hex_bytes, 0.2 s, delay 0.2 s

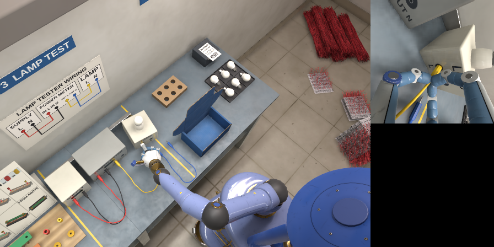R -104 1397 537, -35 57 74, 47 -57 67, 1, tips 0 -10 132, 6 3 128, -9 5 132. Base. Camera 1437, 6 90 44, 100 -7 0

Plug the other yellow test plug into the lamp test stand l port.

7DF7FD7B0800800800CE480080A8037EA801801800800800800800800
